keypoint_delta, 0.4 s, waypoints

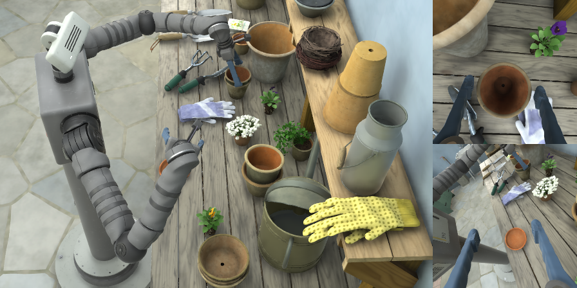R -74 1283 1111, -4 59 81, 94 28 -16, 108. L 134 1465 1646, 37 93 -1, -5 0 -100, 124. Camera 1592, 2 76 65, 100 -3 0

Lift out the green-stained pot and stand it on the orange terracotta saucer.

R500501499499498502499499502 L500500500501501523499501479
